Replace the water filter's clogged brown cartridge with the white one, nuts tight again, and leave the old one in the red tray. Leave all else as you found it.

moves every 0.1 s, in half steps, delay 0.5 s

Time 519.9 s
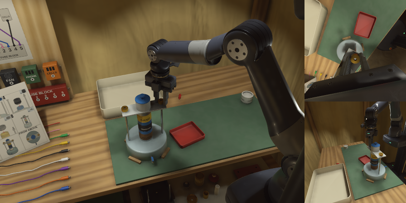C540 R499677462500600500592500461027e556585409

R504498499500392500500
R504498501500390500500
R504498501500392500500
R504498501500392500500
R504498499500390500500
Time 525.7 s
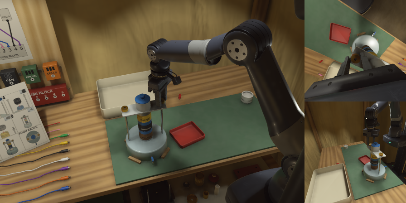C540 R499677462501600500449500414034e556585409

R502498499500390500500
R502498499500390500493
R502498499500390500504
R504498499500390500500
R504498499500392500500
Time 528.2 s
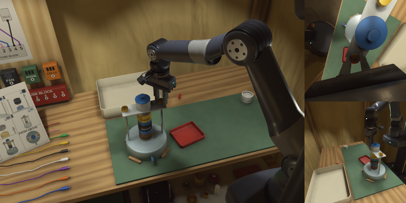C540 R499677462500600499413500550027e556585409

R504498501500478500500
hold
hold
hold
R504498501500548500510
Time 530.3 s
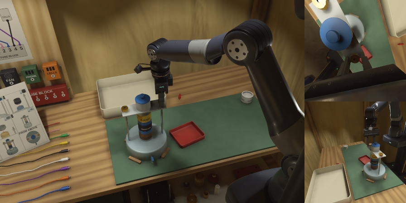C540 R499677462500600500506500600034e556585409

R503498497501610502500
R504498499500608500500
R504498499500610500500
R502498499500610500500
R502498499500608500500
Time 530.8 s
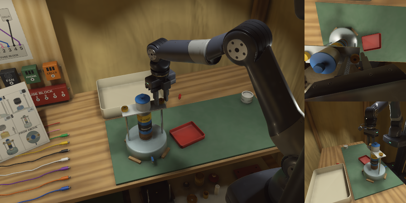C540 R499677462500600500589500546034e556585409

R502500499500610500500
R504498499500610500500
R504498499501610502500
R504498499501608502500
R504498499500610500500
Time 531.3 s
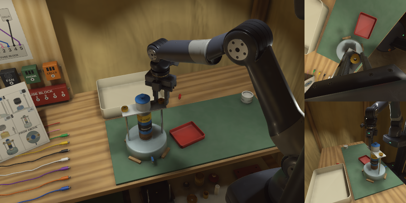C540 R499677462500600500584500446034e556584409

R502498499500602500500
R502498499500564500500
R501498497500522500500
hold
R504498499
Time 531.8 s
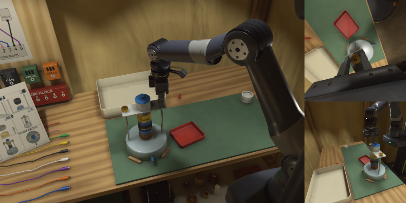C540 R499677462500600500506500400034e556584409

R504498499500492500487
R502498499500454500500
R502498499500412500500
R504498501500392500500
R504498501500390500500
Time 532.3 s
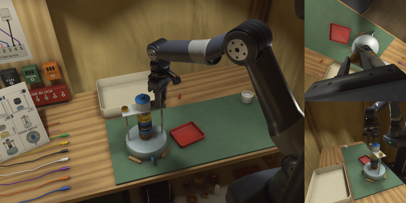C540 R499677462500600500449500414034e556585409

R504498501500390500494
R504498499500390500500
R504498499500392500500
R504498499500390500500
R504498499500390500500
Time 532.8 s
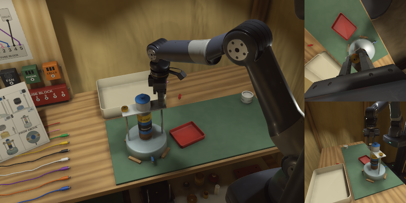C540 R499677462500600500491500400027e556585409

R504498499500390500500
R504498499500390500500
R504498499500390500500
R504498499500390500500
R504498499500392500500
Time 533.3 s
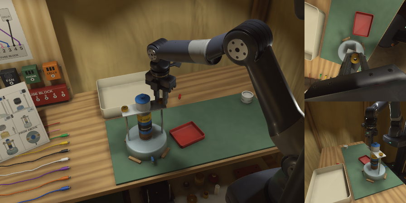C540 R499677462500600500581500442026e556584409

R504498499500392500500
R504498499500390500500
R504498499500390500500
R504498501500390500500
R504498501500390500500
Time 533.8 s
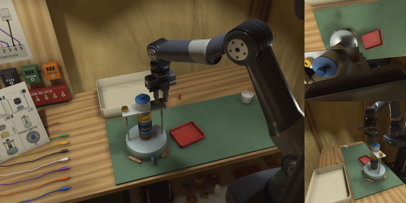C540 R499677462500600500591500542026e556584409

R504498501502390499500
R504498501502390499500
R502498499500390500500
R502498499500388500500
R504498499500390500500
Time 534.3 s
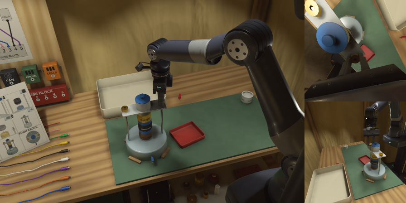C540 R499677462500600500500500600026e556584409

R504498499500390500500
R504498499500390500500
R504498499500390500500
R504498499502398499500
R504498499502436499500
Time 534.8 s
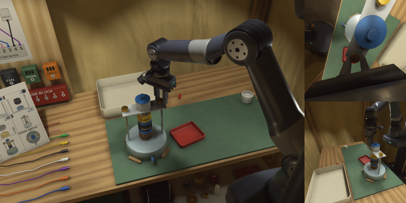C540 R499677462500600500413500550025e556585409

R506498498500478500500
hold
hold
R504498499500500500500
hold
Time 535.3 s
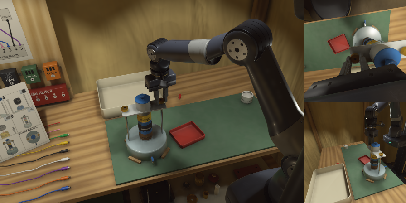C540 R499676462500600500408500461025e556584409

hold
hold
R502498499500500500500
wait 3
R504498499500508500510
R504498499500548500509
R506498498500590500500
R504498499500608500500
R504498499500608500500
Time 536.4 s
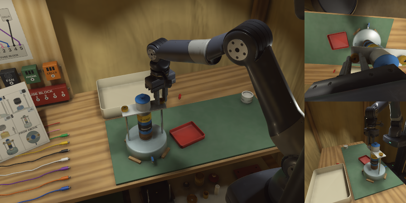C540 R498676462500600500418500443025e556585409

R502498499500608500500
R502498499500610500500
R501498497500610500500
R503498497500608500500
R504498499500608500500
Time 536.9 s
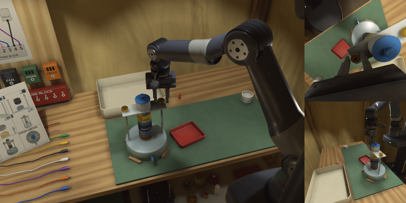C540 R499676462500600500400500506034e556584409

R502498499500610500500
R502498499500610500500
R502498499501610502500
R504498499501610502500
R504498499500608500500
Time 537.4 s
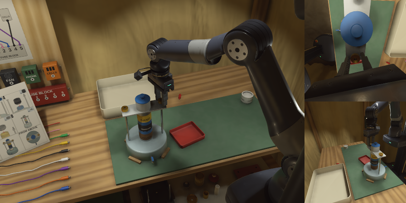C540 R499676462501600500446500584034e556585409

R502498499500608500500
R502500499500610500500
R504498499500608500500
R504498499500610500500
R502498499501610502500
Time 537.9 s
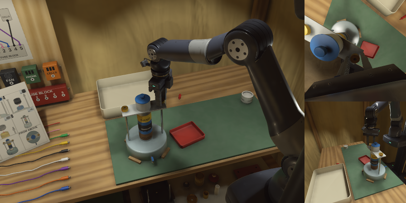C540 R499676462500600500555500584034e556584409

R502498499501610502500
R504498499500608500500
R504498499500608500500
R501498497500610500500
R501498497501610502500
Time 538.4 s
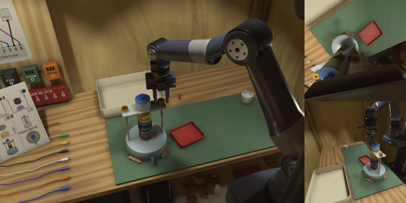C540 R499676462500600500600500495034e556585409

R504498499501610502500
R504498499500610500500
R504498499500610500500
R502500499500602500500
R502498499500564500500
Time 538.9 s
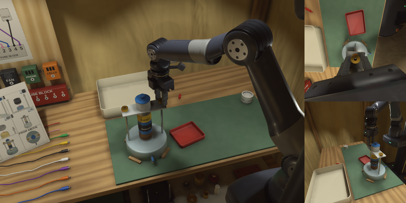C540 R499676462500600500546500411034e556584409

R502498499500522500500
hold
hold
R504498499500454500487
R504498499500406500500
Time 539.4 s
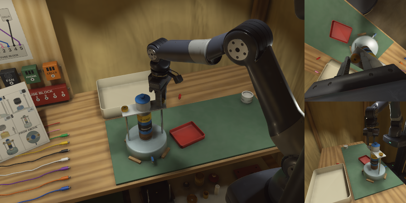C540 R499677462500600500453500412034e556584409

R504498499500392500500
R504498499500392500500
R504498499500390500500
R504498499500390500495
R504498499500390500500
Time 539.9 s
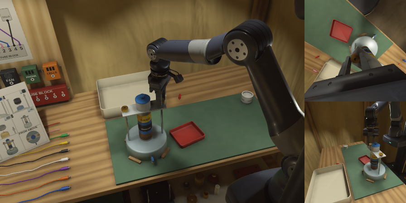C540 R499676462501600500471500404027e556585409

R504498499500390500500
R504498499500392500500
R504498499500390500500
R504498499500390500500
R504498499500390500500
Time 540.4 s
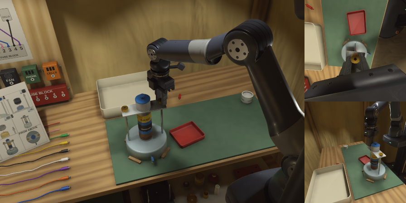C540 R499676462500600500568500427025e556584409

R504498499500392500500
R504498499500390500500
R504498499500390500500
R504498499500390500500
R504498499500390500500
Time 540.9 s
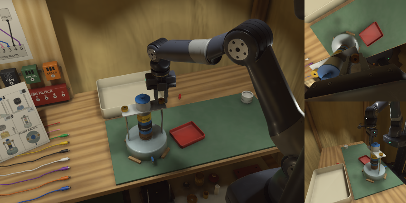C540 R499676462500600500598500522025e556584409

R504498499500390500500
R504498501500392500500
R504498501500392500500
R504498501502390499500
R504498501502390499500
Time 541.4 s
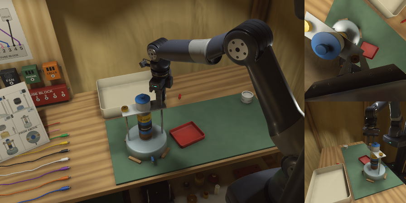C540 R499676462500600500530500595025e556584409

R504498501500392500500
R504498499500390500500
R504498499502390499500
R502498499502390499500
R503498501500390500500
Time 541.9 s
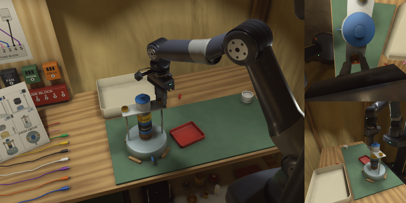C540 R499676462500600500433500574025e556584409

R502496499500398500500
R504494499500438500500
R504494499500478500500
hold
R502496499
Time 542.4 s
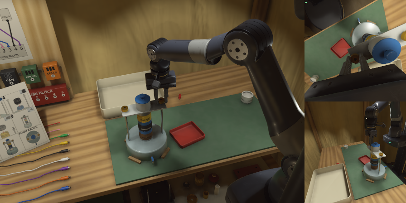C540 R499676462501600500402501479025e556584409

hold
hold
hold
hold
hold
hold
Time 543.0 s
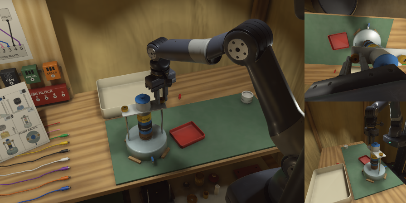C540 R499676462501600500417500444025e556584409

hold
R504484499500508500500
R508472498500518500500
R520472491501528502500
R534480487501534502500
R549486482500538500500
R556492479499538498500
R547498482500538500500
R536502488500538500500
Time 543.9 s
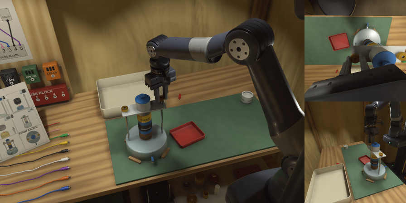C540 R499673462501600500413501450025e557583408

R532508494500538500500
R532512494500538500500
R532516496500536500500
R535520497500536500500
R537524498500538500500
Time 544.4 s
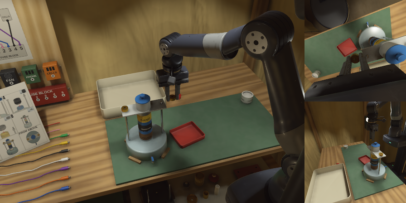C540 R510670458500600500401500483025e565577403

R537528498500538500500
R540534500500538500500
R541538503500538500500
R544542505500538500500
R546546504500536500500
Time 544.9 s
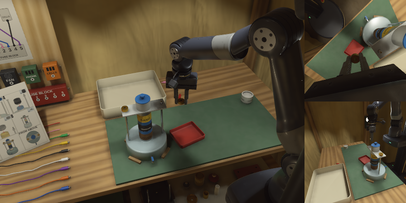C540 R518673457500600500401500515025e569575402

R546552506502538499500
R547556508502538499500
R549562509500538500500
R552566510500538500500
R554568512500536500500
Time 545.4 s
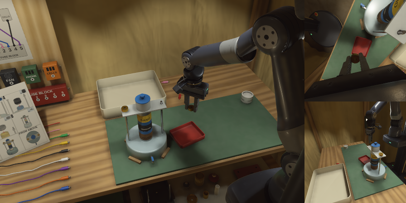C540 R529684458500600500415500553025e572575404

R552566510500536500500
R547562510500538500500
R543558509502538499500
R539552508502538499500
R533548506500538500500
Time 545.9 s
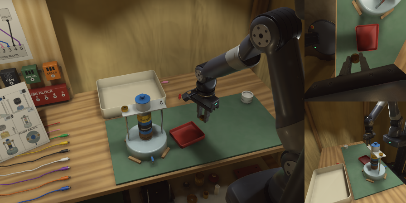C540 R542701460500600500440500580025e572579412

R529542505500538500500
R525536505500538500500
R520530504500536500500
R516526503500536500500
R511520501502538499500
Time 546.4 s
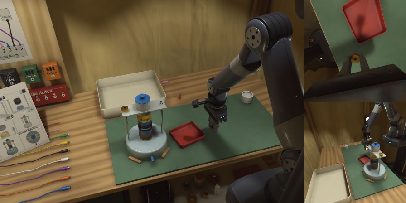C540 R554717463500600500468500595025e574587424

R508514499502536499500
R504508499500522500500
hold
hold
hold
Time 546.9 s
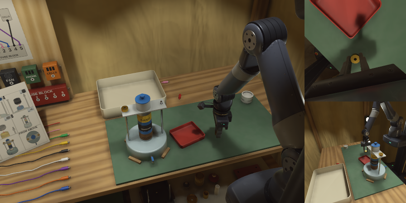C540 R561729465500600500507500600025e575593432

R502508499
R502520499
R501520497
R501516497
hold
hold
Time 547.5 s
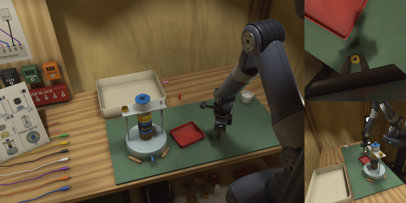C540 R561731465500600500524500597025e575595433

hold
R502500499500500500513
hold
hold
hold
